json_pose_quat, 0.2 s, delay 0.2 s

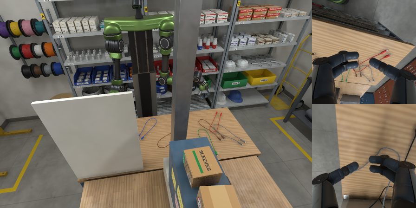R 501 -452 89, -1 2 -100, -23 97 2, 21, tips 0 -20 130, 12 18 130, -12 18 130. L 304 520 152, 23 4 -97, -17 99 0, 21, tips 0 20 129, 12 -19 131, -12 -19 131. Base. Camera 1505 -45 1113, -78 8 -63, 13 99 -3
{"right": {"position": [0.501, -0.452, 0.089], "rotation": [0.002, 0.116, -0.993, -0.008], "gripper": 0.021, "thumb": [0.000, -0.020, 0.130], "index": [0.012, 0.018, 0.130], "middle": [-0.012, 0.018, 0.130]}, "left": {"position": [0.304, 0.520, 0.152], "rotation": [0.116, -0.085, 0.990, 0.008], "gripper": 0.021, "thumb": [0.000, 0.020, 0.129], "index": [0.012, -0.019, 0.131], "middle": [-0.012, -0.019, 0.131]}, "base": [0.000, 0.000, 0.000]}

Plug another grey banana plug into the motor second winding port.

{"right": {"position": [0.489, -0.456, 0.093], "rotation": [-0.005, 0.103, -0.995, -0.010], "gripper": 0.022, "thumb": [0.000, -0.020, 0.129], "middle": [-0.012, 0.019, 0.130]}, "left": {"position": [0.309, 0.507, 0.152], "rotation": [0.115, -0.072, 0.991, 0.007]}}
